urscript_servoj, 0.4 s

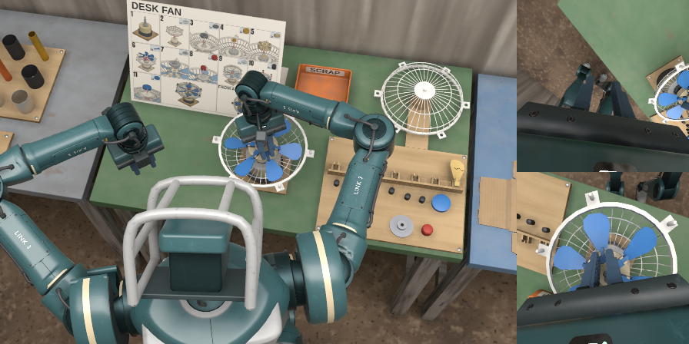R joints 92 33 -97 88 -75 100 -136, 441 -165 132, -33 -9 -94, -21 98 -2, 11. L joints 117 37 -106 111 -70 84 -91, 407 125 228, 1 1 -100, 33 -94 0, 29. Torso joints 383. Base. Camera -296 -85 1574, 43 -3 -90, -15 -99 -4
servoj([1.6095, 0.5725, -1.6888, 1.5339, -1.3115, 1.7387, -2.3799]) # right
rq_move(229) # right
servoj([2.0474, 0.6384, -1.8484, 1.9304, -1.2192, 1.4615, -1.5834]) # left
rq_move(187) # left
set_torso([0.383])
set_base([0.000, 0.000, 0.0000])

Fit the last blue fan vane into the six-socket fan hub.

rq_move(194) # right
